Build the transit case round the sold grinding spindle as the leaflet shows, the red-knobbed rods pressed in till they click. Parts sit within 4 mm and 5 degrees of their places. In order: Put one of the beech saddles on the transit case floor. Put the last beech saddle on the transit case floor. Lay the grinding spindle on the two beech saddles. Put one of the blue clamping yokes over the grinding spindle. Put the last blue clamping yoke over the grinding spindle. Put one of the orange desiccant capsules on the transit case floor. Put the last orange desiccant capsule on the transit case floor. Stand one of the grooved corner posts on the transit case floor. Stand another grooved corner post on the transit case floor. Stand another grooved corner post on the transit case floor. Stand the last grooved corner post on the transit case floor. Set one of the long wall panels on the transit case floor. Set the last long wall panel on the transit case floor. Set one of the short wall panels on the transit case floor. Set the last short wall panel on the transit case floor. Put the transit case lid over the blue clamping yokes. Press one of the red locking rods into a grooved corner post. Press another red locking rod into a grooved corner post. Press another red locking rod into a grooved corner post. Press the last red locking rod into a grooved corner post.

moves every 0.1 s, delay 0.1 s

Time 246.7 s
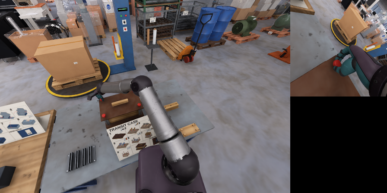C550 R406674388501600502422499563018t514526624i523559625m508560625r490543556l478542551e499582335

R503499498
R503495499
R503493499
R503492499
R502493499
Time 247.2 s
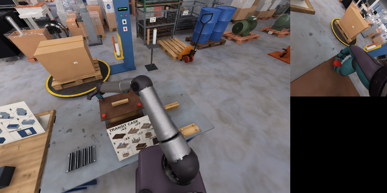C550 R407674387502600501422501563018t514527624i523560625m505560625r490543556l478542551e500581334

hold
hold
R502493499t502518495i499491497m500491496
R502491499t500499500i500499500m500499500
R502484499t500498500i500502500m500502500
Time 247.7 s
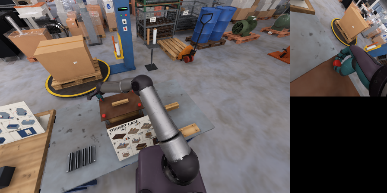C550 R407673386502600501422501563019t514527624i523561626m505561626r490543556l478542551e500581334

R502475498t500496500i499504500m500503500
R507465493t500491499i500511499m500511499r500499502l500499501
R512457488t501482500i500522500m500522500r500500504l501497503
R516451485t501486500i501518500m501518500r500499504l500499504
R517451483l501499503e522467488
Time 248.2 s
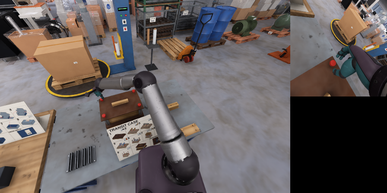C550 R409661384501600501422500563050t514513624i523579626m505579626r490543559l478540553e503574332

R515459484r500497504e519474490
R512469488r500498504l500501503
R507482492r500499505l500500503
Rt500501501r500500502l500500503
R502497498r500500501
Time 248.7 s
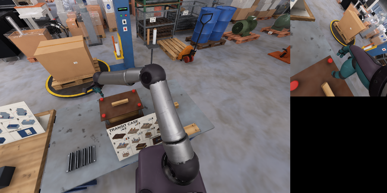C550 R414647380502600501422501563061t515508624i524584626m506584626r490540565l478540558e510563328

Rl501500501
hold
hold
hold
hold
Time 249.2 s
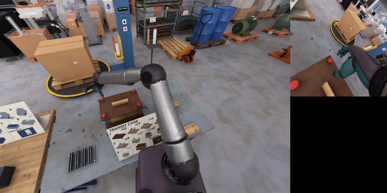C550 R414647380502600501422501563060t515509625i524584626m506584626r490540566l479539559e511562327

hold
hold
hold
hold
hold
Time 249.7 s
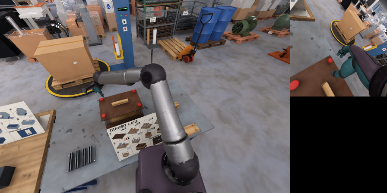C550 R414647380502600501422501563060t515509625i524584626m506584626r490540566l479539559e511562327

done
